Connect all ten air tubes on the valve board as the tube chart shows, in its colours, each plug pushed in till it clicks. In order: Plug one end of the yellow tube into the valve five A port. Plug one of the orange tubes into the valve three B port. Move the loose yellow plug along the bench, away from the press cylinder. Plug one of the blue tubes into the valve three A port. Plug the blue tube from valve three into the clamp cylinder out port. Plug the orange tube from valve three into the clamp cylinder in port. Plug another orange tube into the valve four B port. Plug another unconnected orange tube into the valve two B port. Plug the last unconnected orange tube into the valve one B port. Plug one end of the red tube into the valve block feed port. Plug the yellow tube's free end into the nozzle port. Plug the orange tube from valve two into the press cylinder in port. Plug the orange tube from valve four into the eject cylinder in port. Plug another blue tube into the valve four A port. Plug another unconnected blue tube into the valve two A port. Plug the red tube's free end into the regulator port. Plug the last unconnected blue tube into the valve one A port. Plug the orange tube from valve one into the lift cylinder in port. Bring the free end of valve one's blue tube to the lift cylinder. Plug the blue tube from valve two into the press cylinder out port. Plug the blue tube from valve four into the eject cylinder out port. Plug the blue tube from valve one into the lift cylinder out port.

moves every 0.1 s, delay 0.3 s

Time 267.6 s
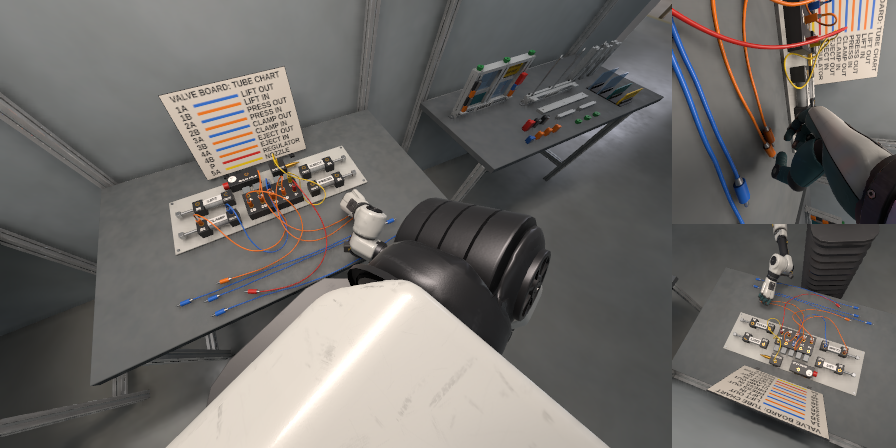C560 R519665358541579546425500566009t518530606i518565607m506543574r490540566l479539559e573615265 E455560

R497499501
R497499502
hold
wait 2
R494499499
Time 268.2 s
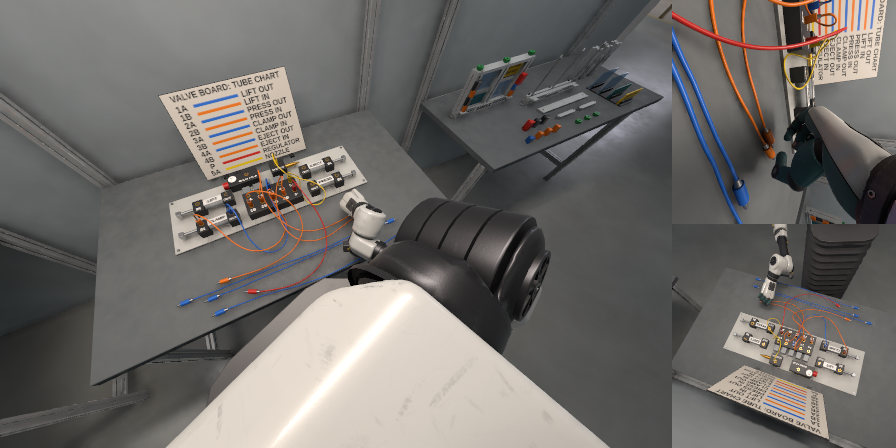C560 R518665358540579546425500566009t518530606i518565607m506543574r490540566l479539559e573615265 E455560

R490499499500502500500
R486500500500507500500
R486502500500511500500
R489507500500512500500
R493511499500509500500
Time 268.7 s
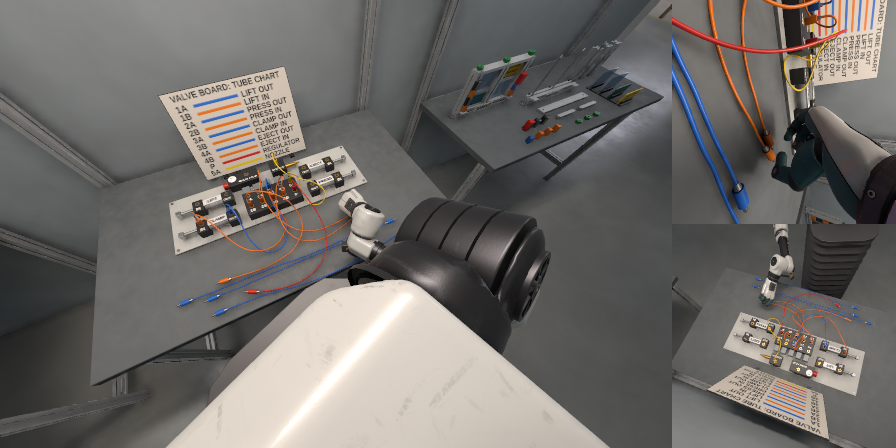C560 R516665358541579546426500567009t518530606i518565607m506543574r490540566l479539559e567619263 E455560

R497513500
R498511500
R499507500
hold
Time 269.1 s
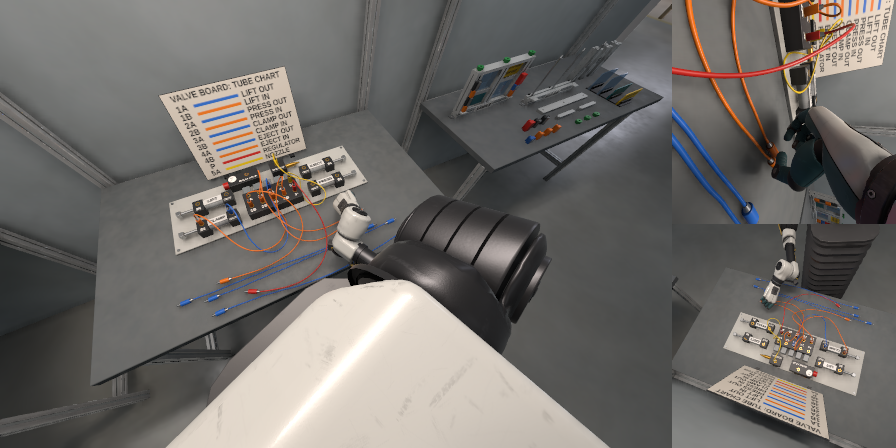C560 R514668358547579540436500576009t518530606i518565607m506543574r490540566l479539559e558623261 E455560

R498502501
R497504502
R496503504
R495501505
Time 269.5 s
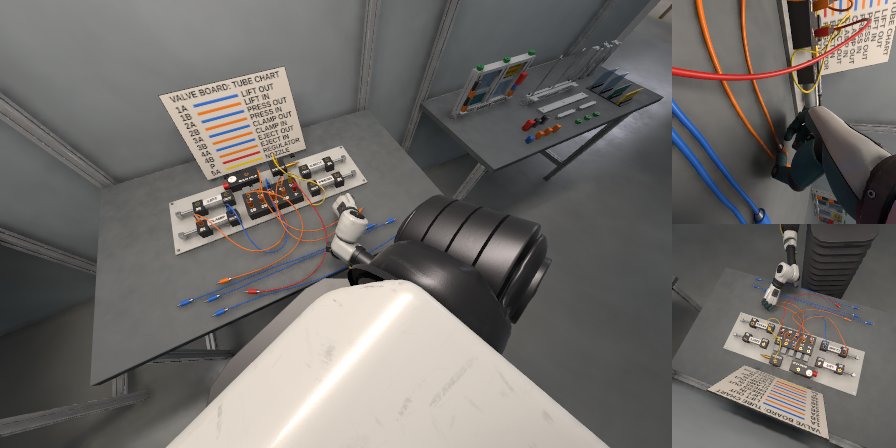C560 R513671358547579540436500577009t518530606i518565607m506543574r490540566l479539559e557624261 E455560

R494500506
R493499507
R492499508
R492500508t501499501
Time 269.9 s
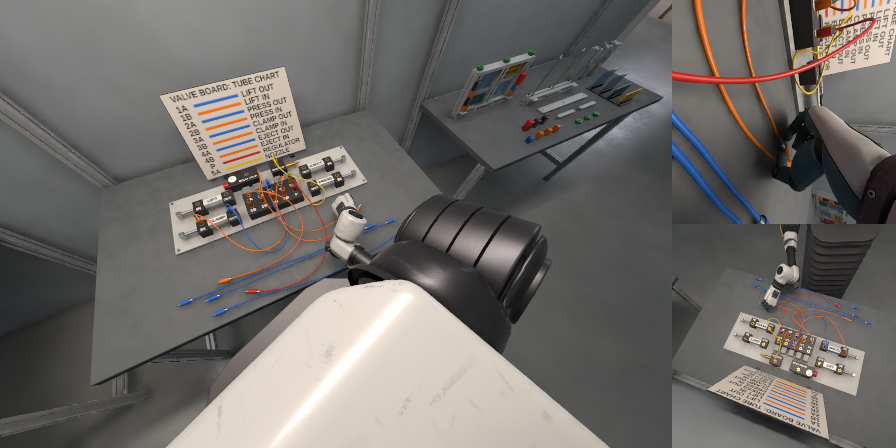C560 R512672359547579540436500577009t517530606i518565607m506543574r490540566l479539559e555624262 E455560

R492500508
R493499507
hold
R499497500
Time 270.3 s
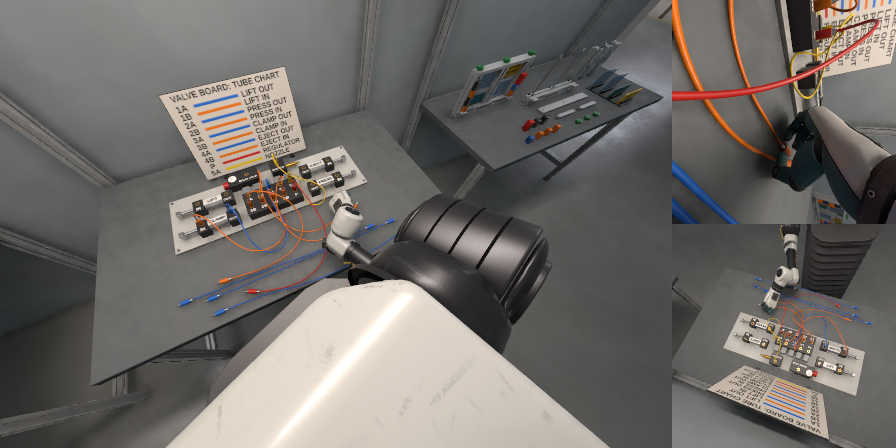C560 R510672362547579539436500576009t517529606i518565607m506543574r490540566l479539559e552626264 E455560

R500490498
R500484498
R499486499
R499492500
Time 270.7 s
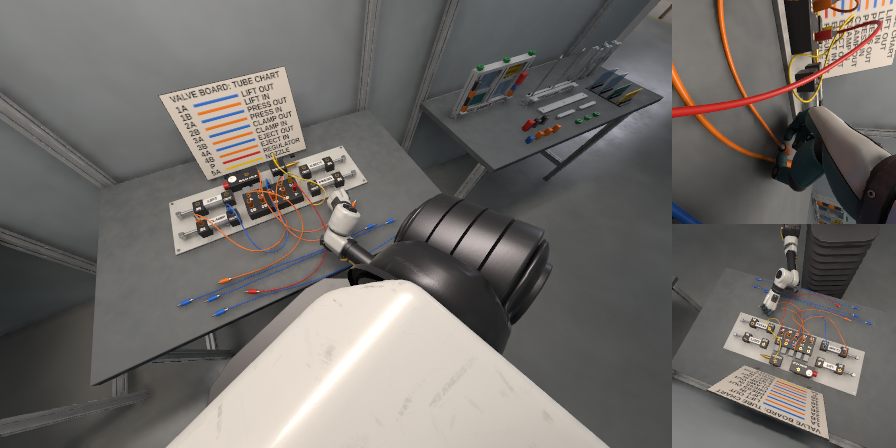C560 R509671363547579539436500577010t517529607i518565607m506543574r490540566l479539559e552626265 E455560

hold
Rt500501499
hold
R499500500500498500500
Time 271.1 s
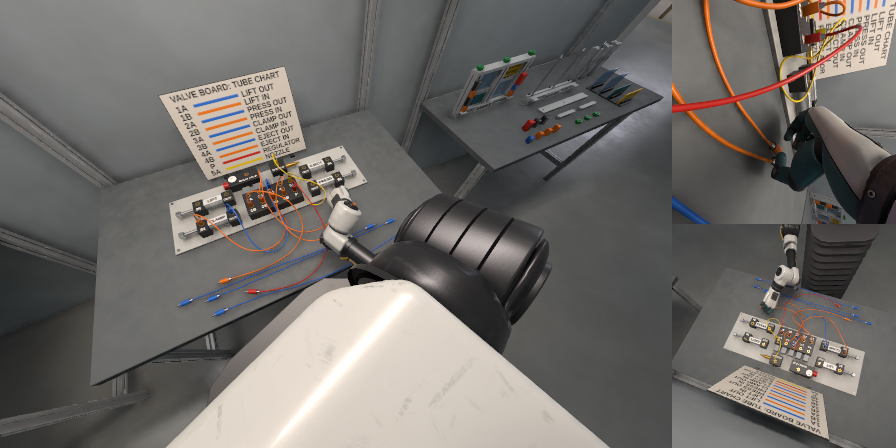C560 R509667363547579539436500577010t518529607i518565607m506543574r490540566l479539559e552625265 E455560

R499501500500494500500
R499502500500490500500
R499502501501486500500
R499503501501486500500
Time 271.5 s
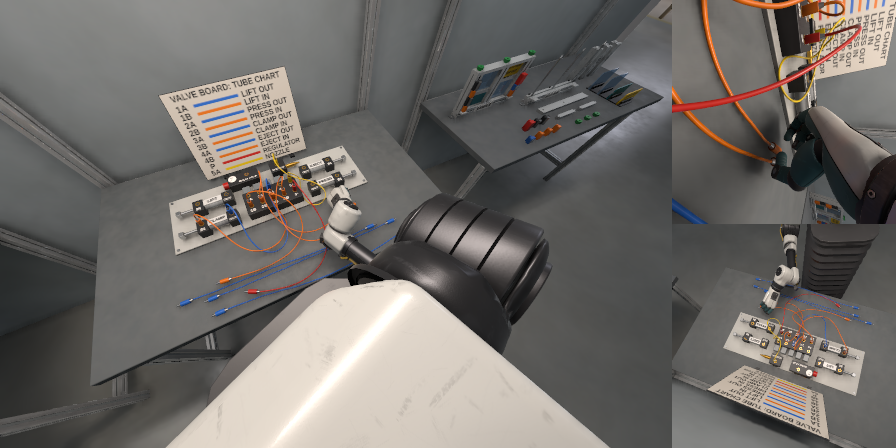C560 R509667363546579540434500576009t518530606i518565607m506543574r490540566l479539559e553625266 E455560

R499505500500488500500
R499505500500492500500
R499504500
R499502500
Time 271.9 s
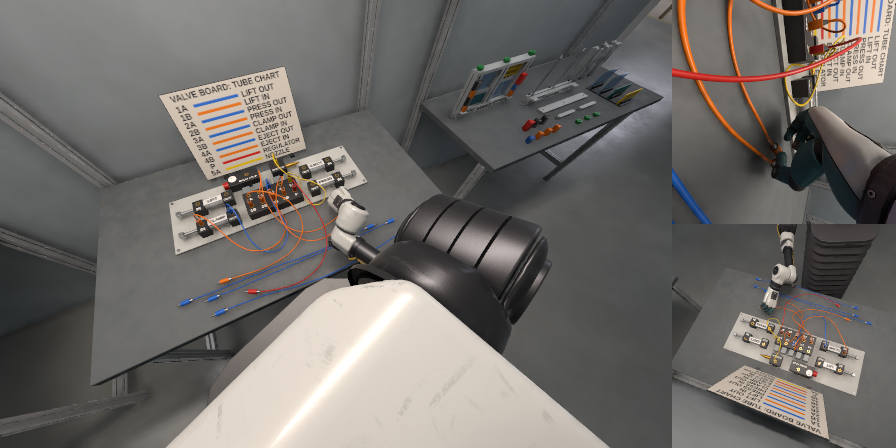C560 R508669364539579548423499563009t518530606i518565607m506543574r490540566l479539559e560623266 E455560

R498500500
R497499501
R494499503
R493499504
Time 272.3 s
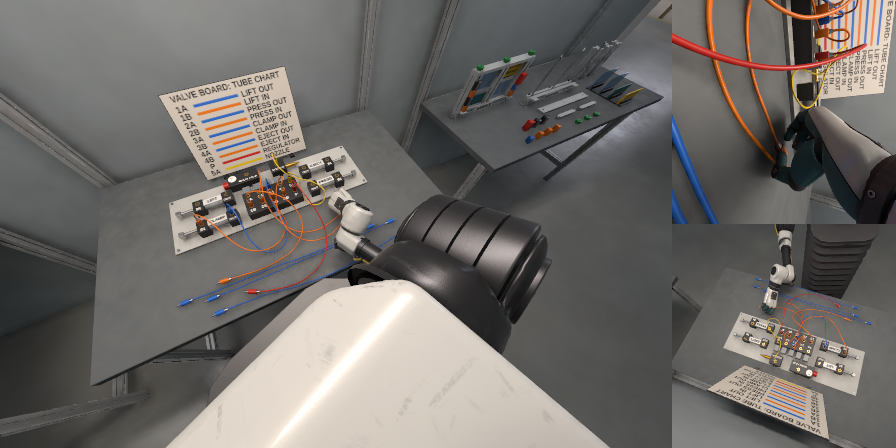C560 R508671364536579550419500559009t518530606i518565607m506543574r490540566l479539559e561622267 E455560

R492499505
R492499505
R492499505
R493501504
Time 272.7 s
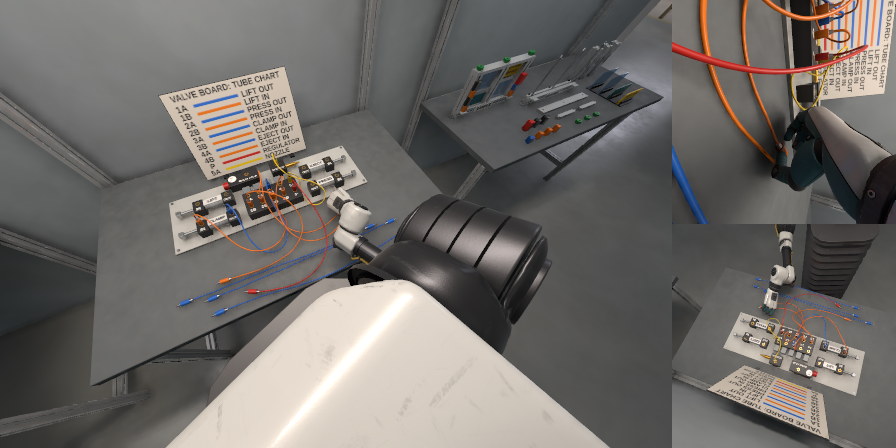C560 R506671365536579550419499559009t518530606i518565607m506543574r490540566l479539559e558623267 E455560

R493502504
R494503503
R496502502
hold
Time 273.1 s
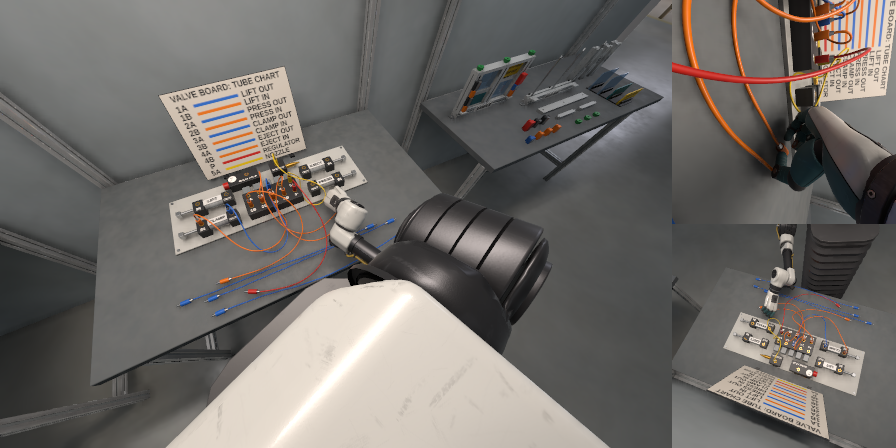C560 R504671367536579550419500559009t518530606i518565607m506543574r490540566l479539559e555624269 E455560

Rt500500501
hold
R499499500500499500500t500505501i500496501
R499500499500494500500
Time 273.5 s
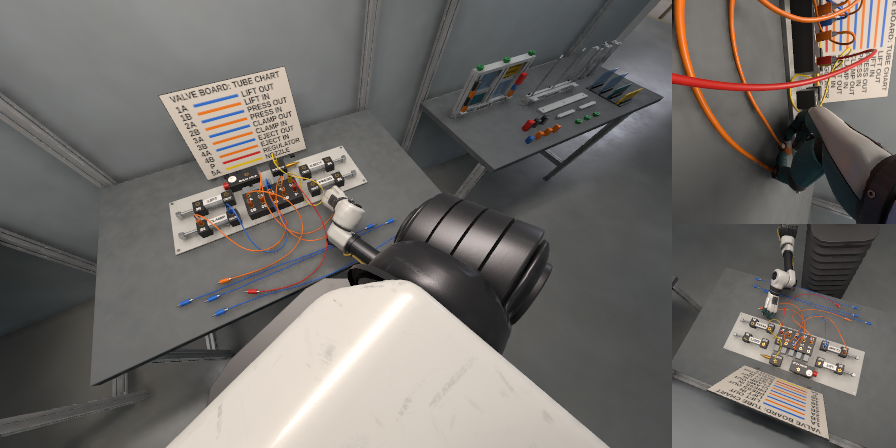C560 R503672368536579550419500559009t517530606i518564607m506543574r490540566l479539559e554625269 E455560

R499501498500489500500i500495500
R499501498500486500500i501494500
R499501497500486500500
R500501498500490499500t501499499i501497499
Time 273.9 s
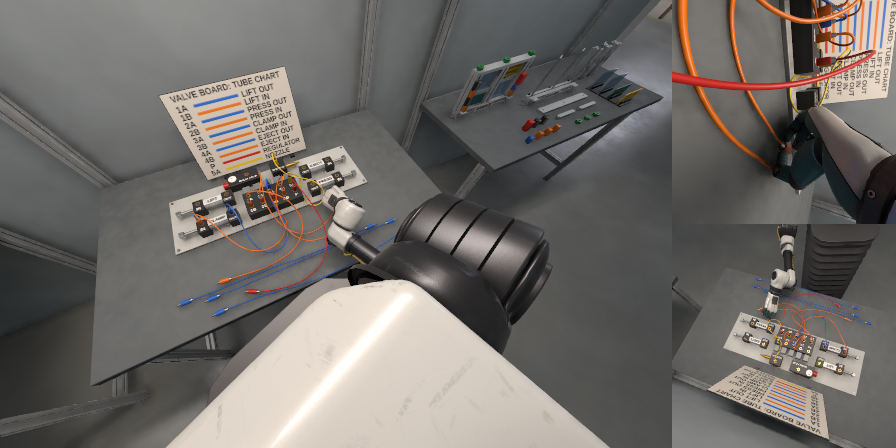C560 R503672368534579552417499555004t517533607i518562608m506543574r490540566l479539559e556624269 E455560

Rt501503497i501495497m500500497r500500497l500500498
Rl501500497
R500501499499500500500m501500497r500500497
Rm501500497r500500497l501501497
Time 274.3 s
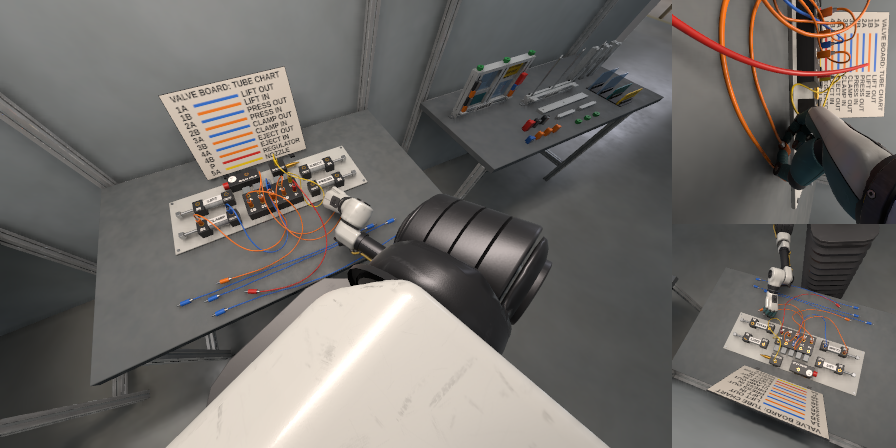C560 R502672368526578557409499542003t517533607i518559608m506543574r490540566l479539559e561622271 E455560

Rm500500497r500500497
Rt500503499m500500497r500500497l500500498
Rm500500497l500500498
R500497499t500507497i501492496r499501498l500501499
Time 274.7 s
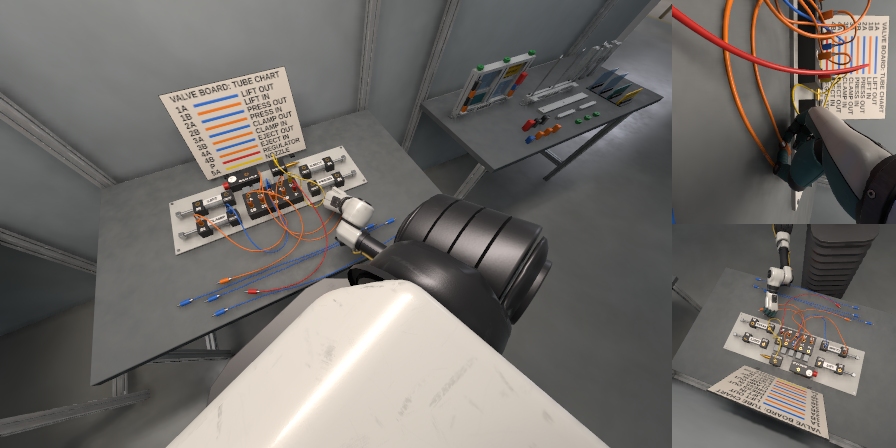C560 R502672368525579556409499542002t518534606i518559608m507543570r490540561l479540555e561622271 E455560

R500491500t501512494i502488493m500501498l500501499
R506484501500502500500t501513494i503487493m500501498l500501499
R516481504500504500500t501509496i502491495m500501498r500501498l500501498
R529484506500507499500t500506497i500492496m500501498
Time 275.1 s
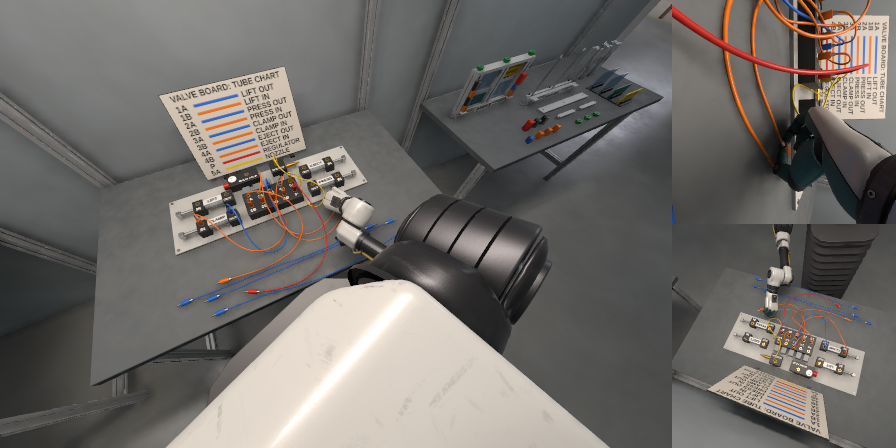C560 R502671367525579556409500542002t518534606i518559608m507543566r490541559l479540553e562621271 E455560

R538488508500509499500i497493496m500501498
R542492509500512500500r500501499
R543494509501513500500
R543496510501513500500t501507497i502492496r500501499
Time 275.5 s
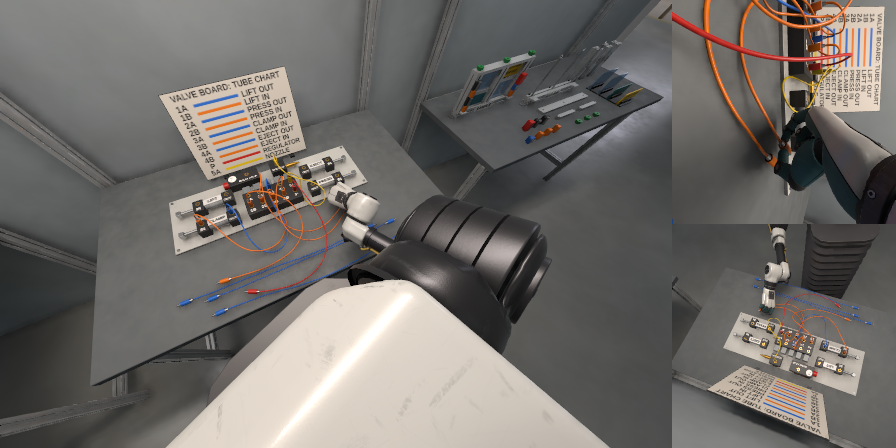C560 R510666369529579554412500547002t517534606i518558608m507545564r490542557l478541552e573614276 E455560

R543497509500513499500
R543498510500513499500i501493496
R544498510500513499500
R543498509500512500500
